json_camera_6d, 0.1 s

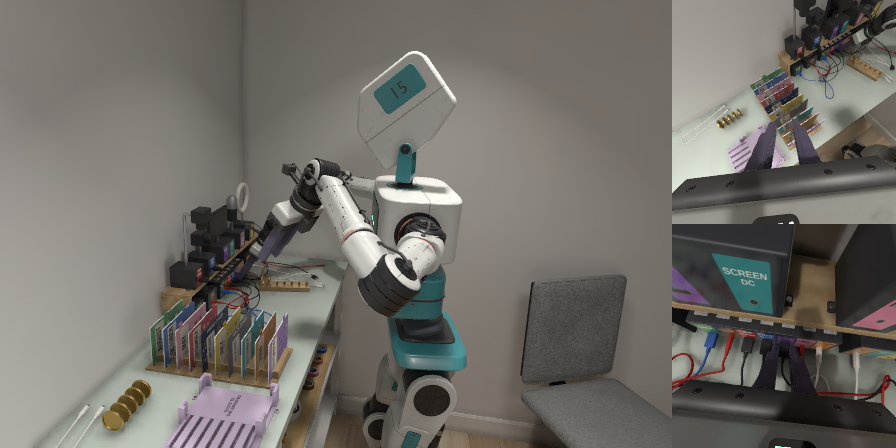R -367 199 1810, -56 76 32, 17 -27 95, 18. L -159 69 1120, -51 66 55, 58 -20 79, 30. Base. Camera 767, 5 -96 -29
{"right": {"position": [-0.367, 0.199, 1.810], "rotation": [-0.809, -0.587, -0.028, 0.166, -0.273, 0.947], "gripper": 0.018}, "left": {"position": [-0.159, 0.069, 1.120], "rotation": [-0.633, -0.720, 0.283, 0.583, -0.204, 0.786], "gripper": 0.030}, "base": [0.000, 0.000, 0.000]}

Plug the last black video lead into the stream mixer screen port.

{"right": {"position": [-0.366, 0.199, 1.810], "rotation": [-0.814, -0.581, -0.028, 0.166, -0.278, 0.946], "gripper": 0.033}, "left": {"position": [-0.158, 0.069, 1.120], "rotation": [-0.633, -0.721, 0.282, 0.583, -0.204, 0.787], "gripper": 0.030}, "base": [0.000, 0.000, 0.000]}
